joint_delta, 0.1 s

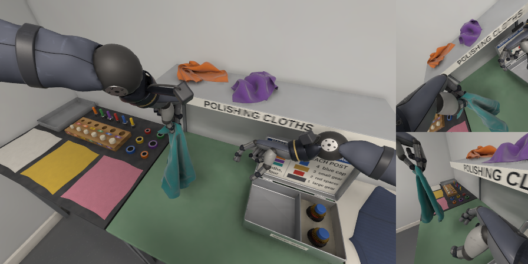R joints 70 70 -86 114 117 -33 10, 452 -147 277, -31 63 -71, 90 44 0, 60, tips 15 9 125, 24 84 125, 6 84 125, -10 40 66, -21 39 59. L joints 136 34 -121 121 86 -50 66, 477 67 415, 0 0 -100, -92 39 0, 0, tips 15 -43 124, 25 -49 125, 5 -49 126, -10 -43 56, -22 -42 51. Torso joints 804. Head 0 43. Camera 133 0 721, 73 0 -68, 0 -100 0

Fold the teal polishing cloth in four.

R434505525483593538423499t500499500i500500500m500500500r500500500l500501500 L505488502499497487533500t504473487i494515493m499513492r500500500l501500500
